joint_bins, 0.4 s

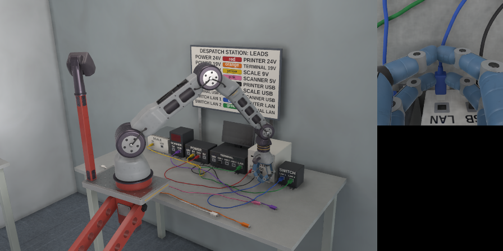R joints 45 49 93 0 38 -130, 703 -430 844, 1 0 -100, 10 100 0, 0, tips 19 -8 143, 18 3 142, -18 13 146, -18 -12 145. Torso joints 441. Base. Camera -838 -1025 1661, 80 52 -31, 54 -84 -4

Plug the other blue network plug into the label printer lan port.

124 133 115 121 143 133 13 128 117 133 128 144 137 128 144 137 128 112 137 128 128 128 128
